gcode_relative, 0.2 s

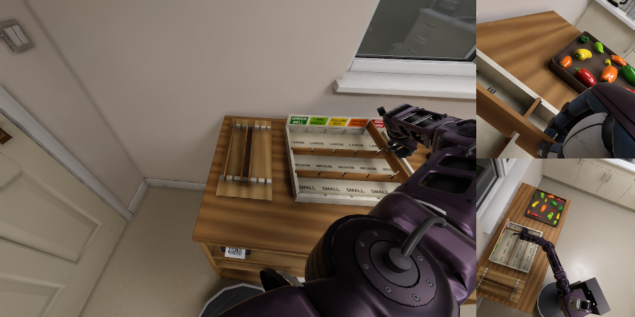R 183 -773 94, 12 -10 -99, -58 -81 1, 1, tips 14 34 104, 18 47 104, 3 47 105, -10 49 102, -23 54 92. Base. Head -34 49. Camera 114 -49 581, 54 -37 -75, -56 -83 0

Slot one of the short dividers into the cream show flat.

G91 G1 X1.4 Y-0.5 Z-3.6 A-0.1 B-0.2 C0.2 S0.0
